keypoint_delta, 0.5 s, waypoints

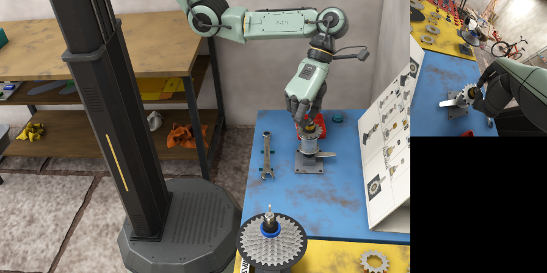R 175 714 903, -3 100 -3, -71 -5 -70, 4, tips 19 39 129, 25 69 132, 8 54 76, -14 52 67. Base. Camera 1679, -9 62 78, 99 14 0

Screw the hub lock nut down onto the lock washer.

R501501500497500496498500509t508524487i504477484m500500500r500500500 B500500500
